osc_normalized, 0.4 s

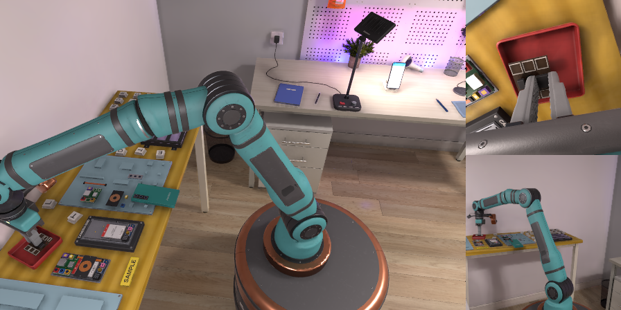R 733 461 39, 0 0 -100, 99 -11 0, 14. Camera 63 769 809, 24 -70 -67, -95 -32 0

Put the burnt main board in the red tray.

[0.002, 0.000, -0.098, 0.000, 0.000, 0.000, 0.80]
